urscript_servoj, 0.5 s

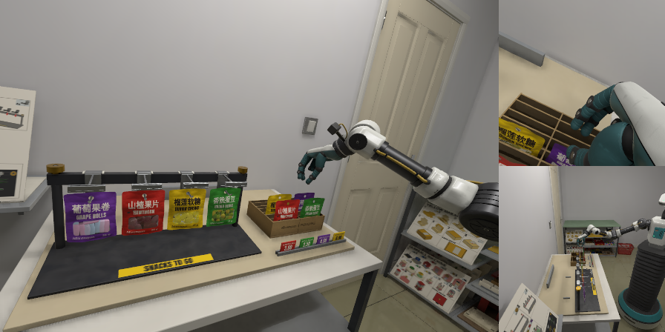R joints 31 53 80 36 -69 38, 544 -606 1039, 26 13 -96, 73 -67 10, 18, tips 15 30 125, 23 63 126, 6 63 125, -10 40 66, -22 39 59. Torso joints 370. Base. Camera 497 151 1230, 30 -92 -24, -93 -34 14
servoj([0.5363, 0.9179, 1.4000, 0.6331, -1.2117, 0.6689])
rq_move(208)
set_thumb([0.015, 0.030, 0.125])
set_index([0.023, 0.063, 0.126])
set_middle([0.006, 0.063, 0.125])
set_ring([-0.010, 0.040, 0.066])
set_little([-0.022, 0.039, 0.059])
set_torso([0.370])
set_base([0.000, 0.000, 0.0000])

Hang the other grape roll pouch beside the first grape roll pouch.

servoj([0.5656, 0.9856, 1.2065, 0.7862, -1.1963, 0.5136])
rq_move(207)
set_ring([-0.010, 0.040, 0.065])
set_little([-0.021, 0.039, 0.059])
set_base([0.000, 0.000, -0.0001])
